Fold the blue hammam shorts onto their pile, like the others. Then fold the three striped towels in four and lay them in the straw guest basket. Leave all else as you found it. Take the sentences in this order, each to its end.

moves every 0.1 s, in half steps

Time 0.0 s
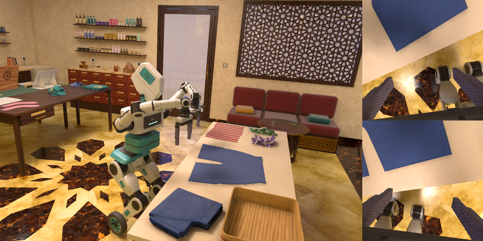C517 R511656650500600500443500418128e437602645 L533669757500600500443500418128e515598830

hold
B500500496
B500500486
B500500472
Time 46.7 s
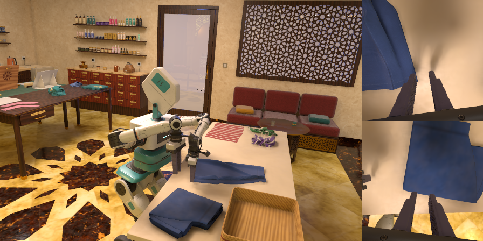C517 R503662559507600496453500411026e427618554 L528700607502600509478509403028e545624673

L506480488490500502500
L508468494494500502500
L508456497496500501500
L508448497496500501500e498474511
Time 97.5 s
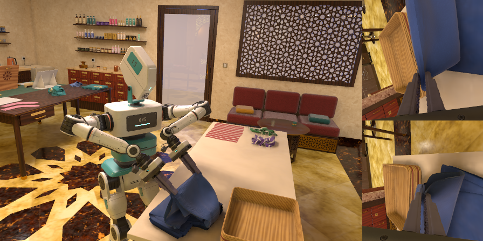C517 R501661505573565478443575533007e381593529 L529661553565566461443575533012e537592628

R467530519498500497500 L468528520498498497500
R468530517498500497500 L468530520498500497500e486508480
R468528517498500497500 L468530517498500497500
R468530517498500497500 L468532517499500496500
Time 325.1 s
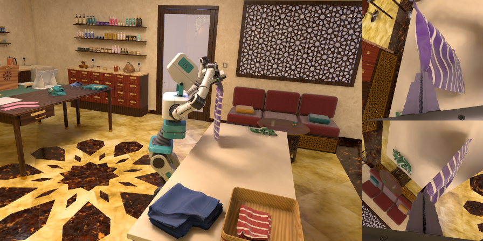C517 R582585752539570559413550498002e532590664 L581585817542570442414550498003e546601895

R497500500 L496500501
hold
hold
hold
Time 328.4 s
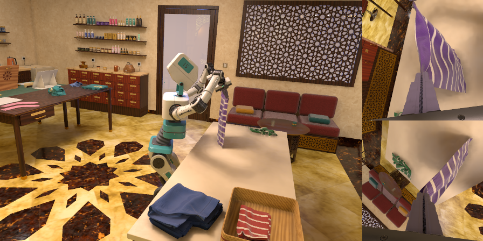C517 R595599752539570559413550498002e535596663 L594599817541570442413550498003e548612898

R551544503 L553544502
R552542500 L553542502
R553542499 L553542502
R553544502497500500500e517508507 L552544500503500500500e506516498
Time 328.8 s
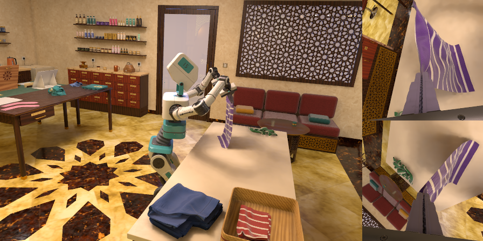C517 R605607752540570559413550499002e539600663 L604607817542570442414550498003e550617897

R551544503e517506510 L550544501
R548546503e519510509 L549544504
R550546501501502502500 L551546503500498500500
R550546501500502503500 L550548501501498502500
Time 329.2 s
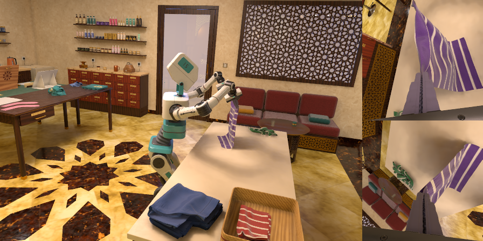C517 R616617753540571558413550498002e543602665 L615617817542571443413550499003e551621896

R549548500 L547548501
R547548501498500501500 L547548501501500502500
R547548501 L547548501
R547548501498502501500 L548548503501498502500
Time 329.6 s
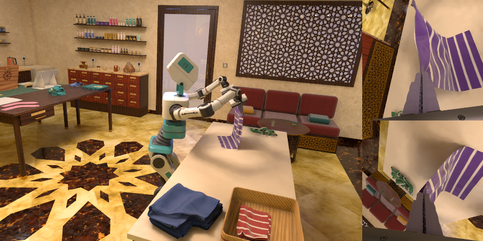C517 R627628753538572557412548498002e549606669 L626628817540572444412548499003e554626894

R547548501 L547548501
R547548501500500503500 L546548502501498502500
R546550502500500503500 L546550502
R546550502498502501500 L546550502501500502500
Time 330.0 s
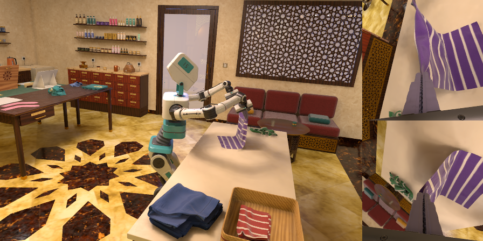C517 R639640753537574557411546498002e555610673 L638640818540573445412547498003e557630890

R544548500498502501500 L544548500501500502500
R540544501 L540544501501498502500
R534540500498500501500 L536540502501498502500
R530534501 L531534502501500502500
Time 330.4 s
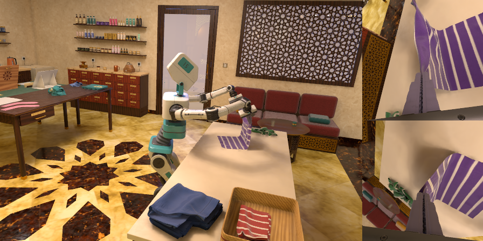C517 R647650753536575556411545498002e560614678 L646650818539574445411545498003e560633885

R527528500498502501500 L526530502501500502500
R522524499e512500516 L520524501
R516518501 L516518501
R510510500500500500500 L510512500
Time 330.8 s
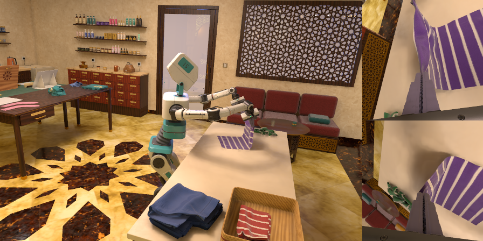C517 R652655753536575555410544498002e562615681 L651655818538575446410544499003e562634882

R504506499 L506506498
R503502500 L503502500
hold
hold
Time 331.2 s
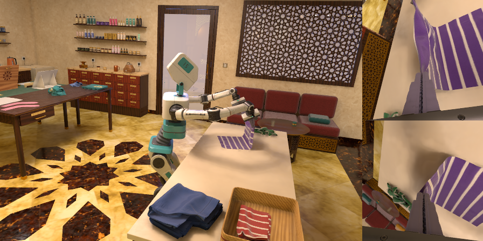C517 R653656753536575555410544498002e563616682 L652656818538575446410544499003e562635882

L500500500501500502500
hold
hold
hold
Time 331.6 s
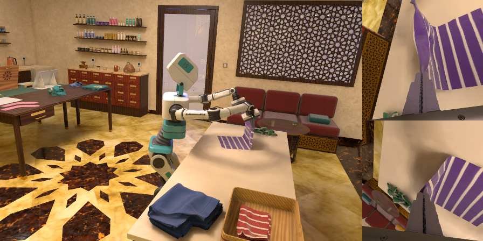C517 R653656753536575555410544498002e563616682 L652656818537576446410544499003e563634881

hold
hold
R496502501 L496502501
R490504500500500503500 L490504502501498502500e495494511
R481508501 L482506505502498503500
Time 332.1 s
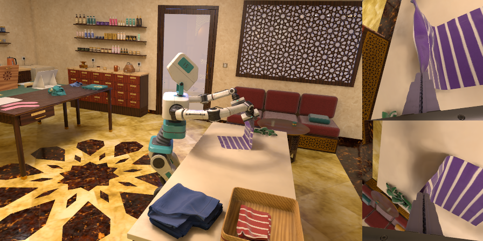C517 R652657753535576555410543498002e562616682 L651657818538576447410543498003e562634882

R473510504499500506500 L475510506503500505500
R463516504499500508500 L463518507504498509500
R456520504498500511500 L456522507505498511500
R448526503498500511500 L447524505502500510500
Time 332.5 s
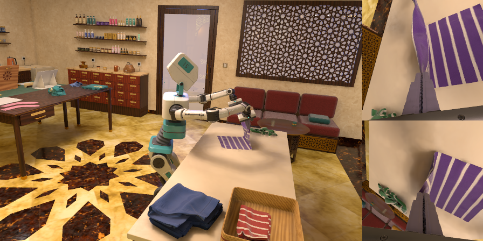C517 R643661754531578554407538499002e560616678 L642661820534580450407538498003e559635887

R442528502498500511500 L443528503501500512500
R440532498498500511500 L441532500501500512500
R442534497501500512500 L442532497501500512500
R443536496501498512500 L442536497499500513500
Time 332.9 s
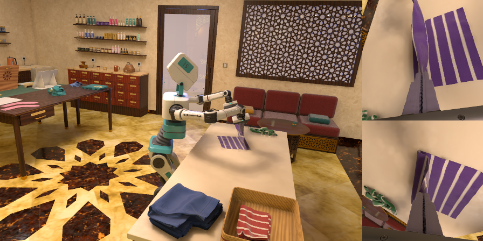C517 R631668754525581554405530499002e556617672 L630668820527583451405530498003e554639893

R444538498499498513500 L444538498499502513500
R447540498499500513500 L447540498499502513500
R450544499499500513500 L450542499501500512500e478508521
R452546497500500510500 L452546497500500510500
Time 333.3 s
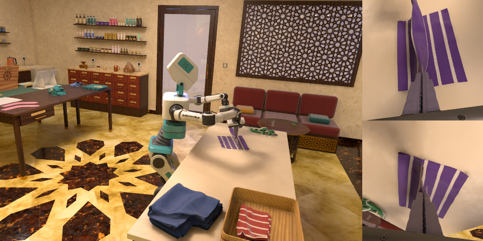C517 R619677754518583553402522498002e552620668 L618677820520585451403522498003e549642897

R453550499500500510500e489508488 L454550498498500511500
R457552498499500513500 L457552498499500513500
R463552499499498513500 L462554498501502512500
R467556499500498510500 L467556499500502510500
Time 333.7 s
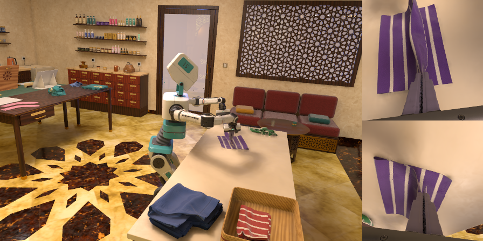C517 R611687754511584553401515498002e550623666 L610687819514586450401515498003e545646900

R472556498500500510500 L471556501500500510500
R477552499500500510500 L476552500500500510500
R481548501500500507500 L482548498499500508500
R486540500499500506500 L487540499500500507500
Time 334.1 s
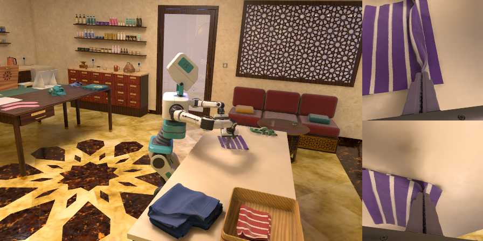C517 R605699754505585553400508498002e550627665 L604699819507586450400507498003e542650901

R490532500499500506500 L491532501501500504500
R494522499 L494522499500500503500
R497512500 L497512500
R499504498 L498506501501500502500
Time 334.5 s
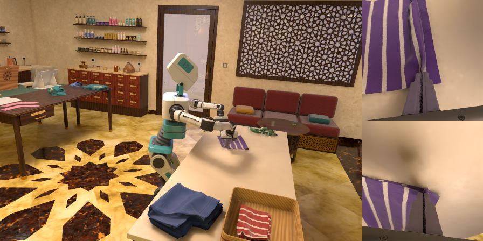C517 R604703754504585553400506498002e551629666 L603703819506586450400506498003e542652901

hold
hold
hold
R500500500501500502530 L500500500500500500530
hold
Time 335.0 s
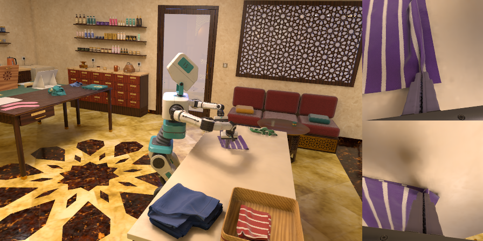C517 R604703754503584553400505498003e550630666 L603703819505586450400505498003e542652901

R500502500
hold
hold
hold
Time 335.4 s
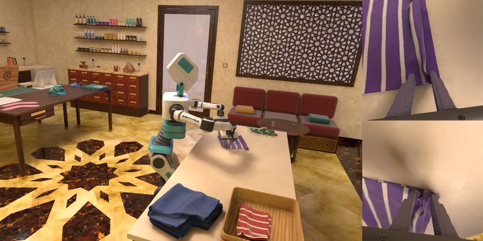C517 R604704754503584553400505498032e550630666 L603704819505586450400505498033e542652901

hold
L502500499
hold
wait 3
R500496500 L497496500
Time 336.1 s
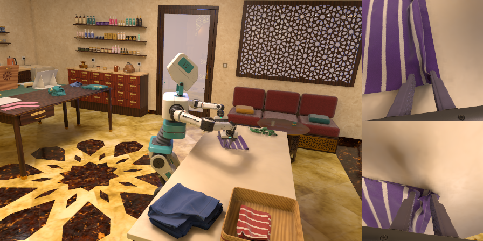C517 R604704754503584553400505498032e551630666 L603704819505586450400505498033e542652901

R497494500499500498500 L496494501
R493486497 L494486502500500497500
R492478496499502498500 L492478503
R490466497497500495500 L491466504504500495500
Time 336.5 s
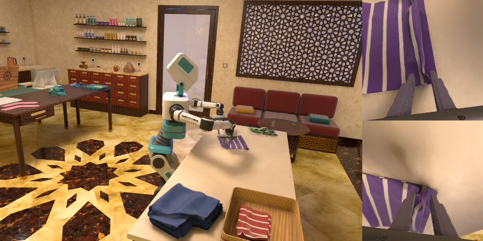C517 R603700753505585553400507499032e549628664 L602700820507587450400507498033e541651902

R489456495491500494500e490466493 L488456504508498494500
R488456496491500494500 L488456504511498495500e507474503
R492464499492500496500 L491466501508500497500e507478500
R494480499 L494478499504500499500e506486498
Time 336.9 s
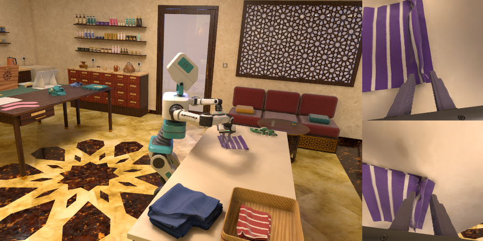C517 R601691753509588547401511498032e548622663 L600691820511589456401511498033e541646903

Le503494500
R500498500
R500498500
hold
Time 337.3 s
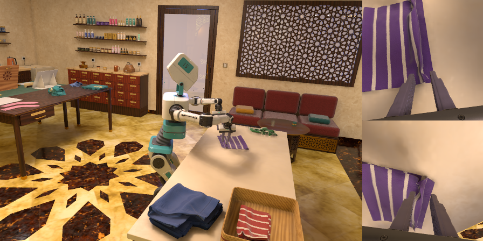C517 R601691753508588547401511498032e547621663 L599691820510589456401511498033e542646903

hold
R506504501500500503500 L503504498500500503500
R512508504498500504500 L507508495499500506500
R518516505497500507500 L510516490499500508500
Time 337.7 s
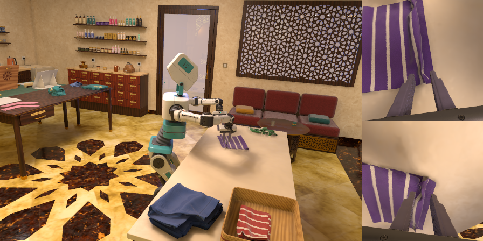C517 R602692753506588546400508498032e549622665 L600692819508589456400508498033e543646902

R521522505495500511500 L514522488500500510500
R521526505496502512500 L512526489501500512500
R517526503496502512500 L510528493501500512500
R510528500497500507500 L508530497500500507500
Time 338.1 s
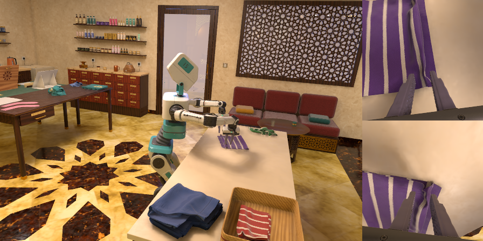C517 R606697754499590544400499498032e555623670 L603698817500590456400499498033e548648897

R506532501498500504500 L506530498500500503500
R504534499 L506532501
R504532499 L506532501
R503524500 L504524499
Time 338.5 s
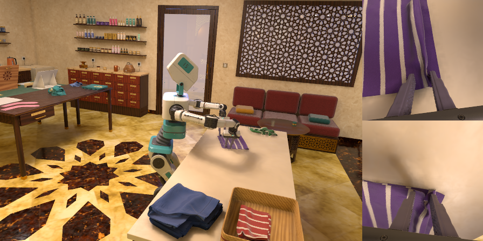C517 R607704754497590544400498498032e557627672 L604705817499590456400498498033e548651896

R503516500 L504514499
R502508499 L503508500
hold
hold
R494506499500500500528 L496506501501500502526
